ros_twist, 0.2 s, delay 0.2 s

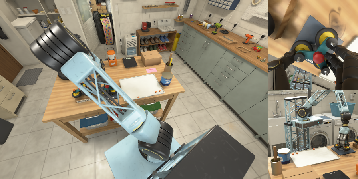R 696 14 965, 0 -4 -100, 20 -98 4, 84, tips 0 -66 175, 30 60 178, 0 41 179, -30 58 178. Camera 4 160 1713, 54 -37 -76, -56 -83 0

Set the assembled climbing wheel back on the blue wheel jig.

twist: {linear: {x: 0.000, y: 0.000, z: 0.000}, angular: {x: 0.00, y: 0.00, z: 0.00}}
gripper: {position: 0.106}
thumb: {thumb_x: 0.000, thumb_y: -0.036, thumb_z: 0.000}
index: {index_x: 0.000, index_y: 0.040, index_z: -0.002}
middle: {middle_x: 0.000, middle_y: 0.067, middle_z: -0.005}
ring: {ring_x: 0.000, ring_y: 0.040, ring_z: -0.002}
